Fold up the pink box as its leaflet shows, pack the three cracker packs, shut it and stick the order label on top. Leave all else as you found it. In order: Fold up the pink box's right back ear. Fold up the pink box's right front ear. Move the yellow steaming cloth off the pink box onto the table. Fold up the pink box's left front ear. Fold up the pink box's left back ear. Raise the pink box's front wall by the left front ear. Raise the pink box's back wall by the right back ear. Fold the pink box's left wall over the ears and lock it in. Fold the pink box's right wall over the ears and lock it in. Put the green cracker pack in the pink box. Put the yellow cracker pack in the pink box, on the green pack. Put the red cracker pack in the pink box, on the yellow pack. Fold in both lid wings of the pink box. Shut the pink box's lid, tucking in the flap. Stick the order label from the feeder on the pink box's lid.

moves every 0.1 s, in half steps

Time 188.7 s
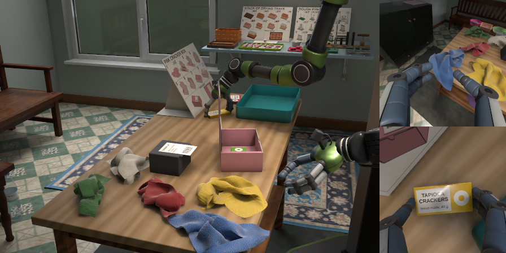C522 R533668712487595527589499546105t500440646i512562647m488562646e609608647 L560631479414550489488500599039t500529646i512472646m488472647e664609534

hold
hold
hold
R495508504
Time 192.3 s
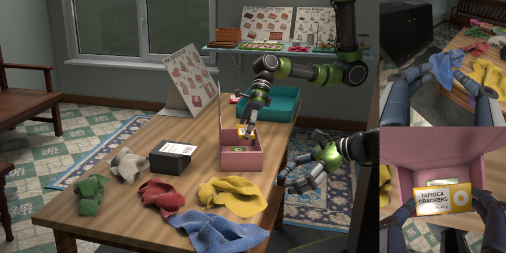C522 R551644598469595502507500600104t500439646i512561647m488561646e646606641 L560631479414550489488500599039t500529646i512472646m488472647e664609534

hold
hold
R496506502
hold
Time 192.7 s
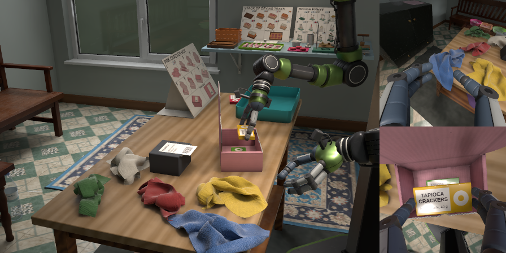C522 R551644598469595502506500600104t500439646i512561647m488561646e646606641 L560631479414550489488500599039t500529646i512472646m488472647e664609534

hold
R496504502
hold
R494504501
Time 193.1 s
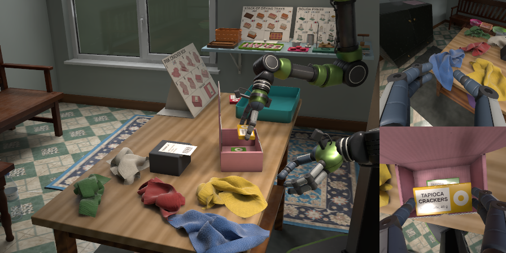C522 R551644598469595502506500600104t500439646i512561647m488561646e646606641 L560631479414550489488500599039t500529646i512472646m488472647e664609534

hold
hold
hold
R476510505
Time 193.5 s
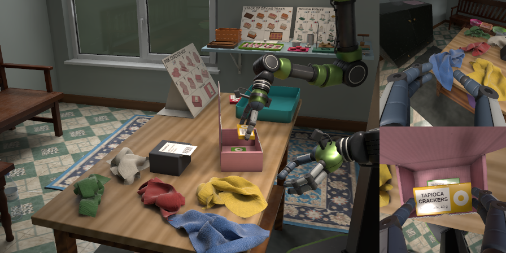C522 R551644598469595502506500600104t500439646i512561647m488561646e645606641 L560631479414550489488500599039t500529646i512472646m488472647e664609534

R459516504i500492502m500490501
R458530503
R469544501
R483560502501500498500
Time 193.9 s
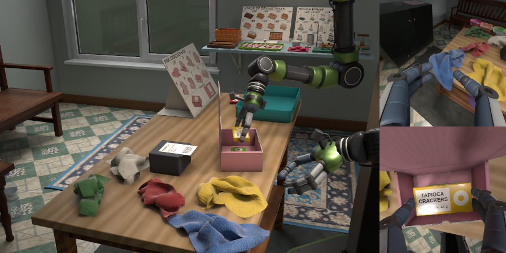C522 R546647598469595502506500600104t500439646i512561647m488561646e641607639 L560631479414550489488500599039t500529646i512472646m488472647e664609534

R493574502
R496582502
R498584503
R498572503i500498500m500488501
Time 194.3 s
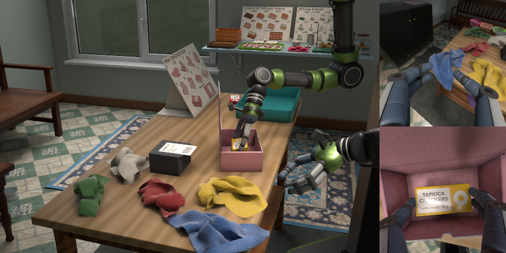C522 R545657598470595502506500600101t500441646i512557648m488562646e641607639 L560631479414550489488500599039t500529646i512472646m488472647e664609534

R498556503
hold
R498522503
hold
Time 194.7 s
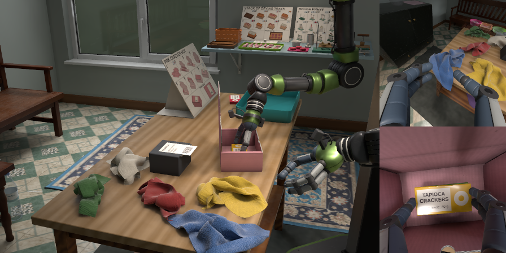C522 R546662598469595503506499600102t500441646i512558647m488562646e641607640 L560631479414550489488500599039t500529646i512472646m488472647e664609534

hold
hold
R496514505t500505501i500499501m500493501
R496510505t500501500i500500501m500499500
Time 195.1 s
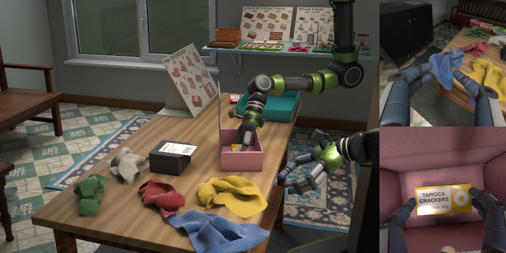C522 R545663598469595504506498600102t500441646i512558647m488563646e641607640 L560631479414550489488500599039t500529646i512472646m488472647e664609534

Rt500498500i500501500m500501500
R495508504t500497500i500503500m500503500
R495506504t500496500i500505500m500504500
R496502502t500492500i500511500m500507500
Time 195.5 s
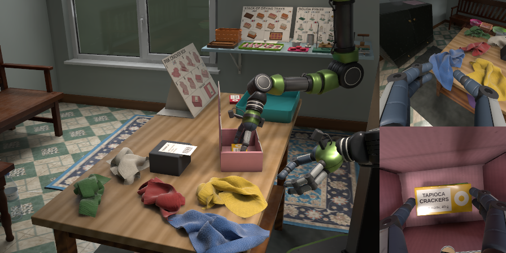C522 R545662598469595503506499600108t500437646i512559647m488566645e641607640 L560631479414550489488500599039t500529646i512472646m488472647e664609534

R498482503t500491500i500514500m500506501
R498460503i500513499
R495438504i500504500m500500501
R498428503i500499500
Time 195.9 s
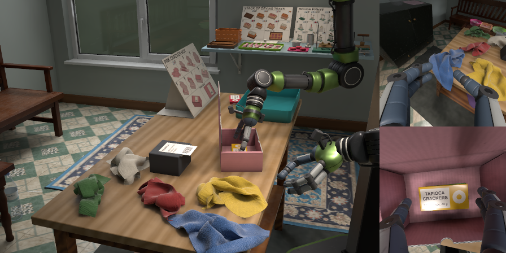C522 R546657598469595502506500600126t500428646i512574646m488572646e641607639 L560631479414550489488500599039t500529646i512472646m488472647e664609534

R512424501i500497500
R527422508501498498500
R525422547504496501500
R509422593506494505500
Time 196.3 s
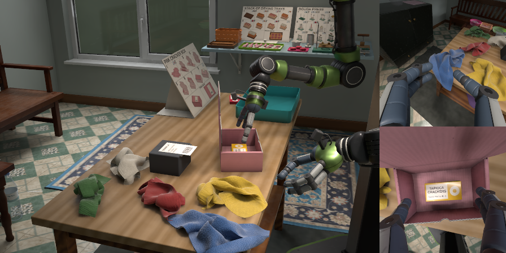C522 R549644599469595502505500600126t500428646i512571646m488571646e644606640 L560631479414550489488500599039t500529646i512472646m488472647e664609534

R490426634511492511500
R476432653517490518500
R464440662523486523500
R456446665529482528500
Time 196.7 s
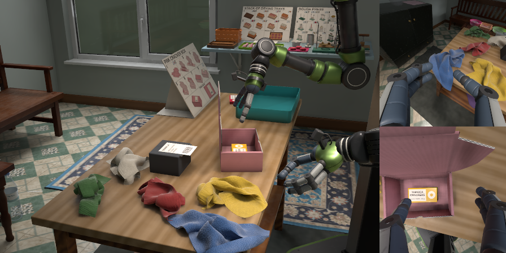C522 R547632620461592506501494600126t500428646i512571646m488571646e645606632 L560631479414550489488500599039t500529646i512472646m488472647e664609534

R450452666535480530500
R448458667540476530500
R446462665544474531500
R446464668548472532500
